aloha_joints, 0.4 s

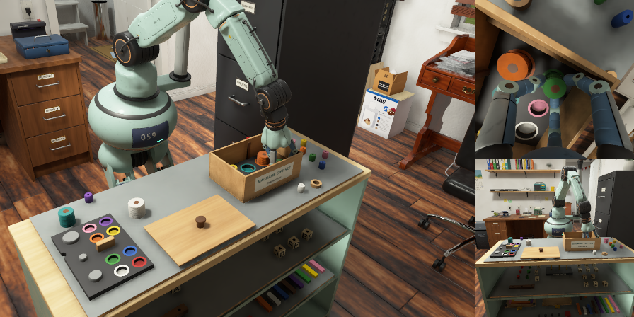R joints -17 40 90 18 40 0, 506 225 856, -2 25 -97, 100 5 -1, 34, tips 0 -25 147, 21 12 147, -22 13 146. Torso joints 267. Base. Camera 1260 -538 1506, -67 53 -52, 59 81 6
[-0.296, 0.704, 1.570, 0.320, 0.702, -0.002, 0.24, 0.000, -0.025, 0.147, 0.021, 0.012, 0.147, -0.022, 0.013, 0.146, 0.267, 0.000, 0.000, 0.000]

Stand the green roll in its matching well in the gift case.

[-0.295, 0.717, 1.570, 0.325, 0.689, -0.009, 0.27, 0.000, -0.028, 0.147, 0.025, 0.014, 0.147, -0.025, 0.015, 0.146, 0.267, 0.000, 0.000, 0.000]
